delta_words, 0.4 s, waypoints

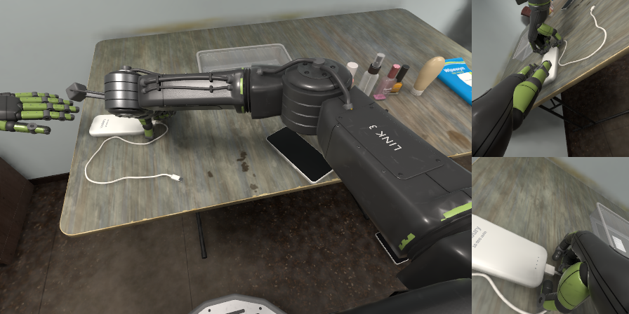R -200 453 452, -8 100 6, 8 -5 100, 20, tips 16 22 106, 17 72 107, 7 43 73, -10 41 63, -22 40 56. L -445 426 386, 16 97 19, -90 23 -38, 30, tips 56 -104 75, 26 -143 97, 4 -154 102, -18 -145 98, -40 -123 85. Camera 1191, 0 79 62, 100 0 0

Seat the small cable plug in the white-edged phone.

R right 0 close 1t500500500i500500500m500500501r500500502l500500503 L right 5 up 25 near 13 tipaway 0 open 1t500500500i500500500m500500500r500500500l500500500
